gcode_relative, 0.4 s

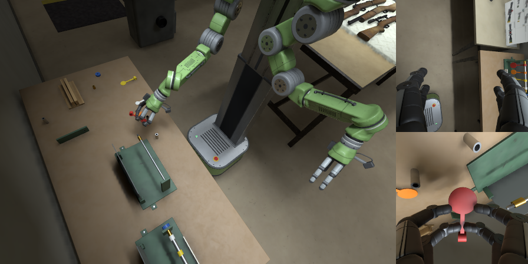R 607 -111 108, 72 -8 -69, 44 83 36, 35, tips 18 -24 130, 18 27 130, -18 10 130, -18 -9 130. L 217 589 260, 43 27 -86, 90 -13 41, 126, tips 18 74 147, 18 -74 147, -18 -74 147, -18 74 147. Base. Camera 806 427 948, -40 -33 -86, -77 62 12

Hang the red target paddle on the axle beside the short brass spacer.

T1 G91 G1 X20.4 Y44.7 Z-9.9 A-16.8 B-2.5 C13.7 S20.2
